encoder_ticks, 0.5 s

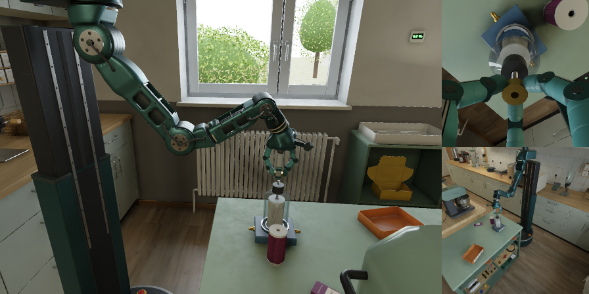R joints -22 32 89 11 -82 166, 555 211 246, -1 0 -100, -79 -62 1, 22, tips 0 -20 151, 16 9 150, -16 9 150. Torso joints 812. Base. Camera 680 -601 640, -35 87 -35, 93 38 0
1802,2409,3059,2173,1112,3934,22,0,-20,151,16,9,150,-16,9,150,812,0,0,2048

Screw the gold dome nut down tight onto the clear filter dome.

1801,2404,3044,2158,1136,3946,7,0,-7,145,0,0,142,-1,0,142,812,0,0,2048
